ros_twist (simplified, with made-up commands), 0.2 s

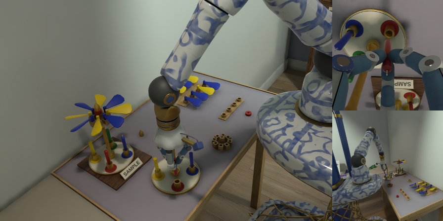R 303 385 122, 4 -5 -100, 40 92 -3, 6, tips 0 -11 146, 9 5 146, -10 6 146. Base. Camera -174 790 761, 62 -52 -59, -69 -71 -10

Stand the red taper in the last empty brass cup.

twist: {linear: {x: -0.003, y: -0.001, z: -0.051}, angular: {x: 0.00, y: 0.00, z: 0.00}}
gripper: {position: 0.000}
thumb: {thumb_x: 0.000, thumb_y: 0.000, thumb_z: 0.000}
index: {index_x: 0.000, index_y: 0.000, index_z: 0.000}
middle: {middle_x: 0.000, middle_y: 0.000, middle_z: 0.000}
cmd_vel: {linear: {x: 0.000, y: 0.000}, angular: {z: 0.00}}
